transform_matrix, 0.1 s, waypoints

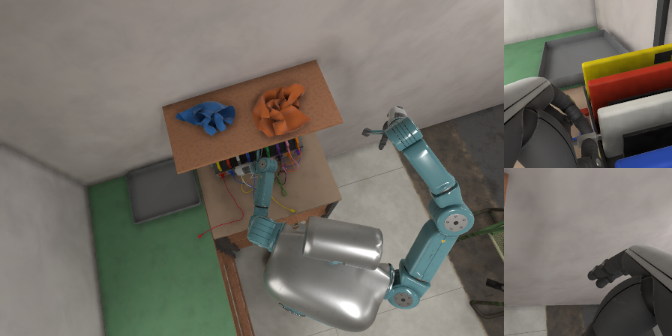R 472 -23 654, 0 0 -100, 100 0 0, 96, tips 15 -12 123, 21 106 124, 4 106 125. L 348 518 86, 33 40 -85, 75 -66 -2, 0, tips 16 -38 106, 19 -56 109, 7 -45 62. Base. Camera -89 114 1653, 27 21 -94, 39 -92 -9
right matrix: -0.001 1.000 -0.002 0.472 1.000 0.001 -0.001 -0.023 -0.001 -0.002 -1.000 0.654; gripper: 0.096; thumb: 0.015 -0.012 0.123; index: 0.021 0.106 0.124; middle: 0.004 0.106 0.125
left matrix: 0.575 0.747 0.334 0.348 0.630 -0.665 0.402 0.518 0.522 -0.021 -0.853 0.086; gripper: 0.000; thumb: 0.016 -0.038 0.106; index: 0.019 -0.056 0.109; middle: 0.007 -0.045 0.062
base: 0.000 0.000 0.000

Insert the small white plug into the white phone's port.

right matrix: -0.001 1.000 -0.001 0.472 1.000 0.001 0.000 -0.023 0.000 -0.001 -1.000 0.654
left matrix: 0.569 0.746 0.346 0.350 0.624 -0.665 0.409 0.519 0.536 -0.017 -0.844 0.086; thumb: 0.022 -0.055 0.096; index: 0.022 -0.039 0.097; middle: 0.007 -0.045 0.063
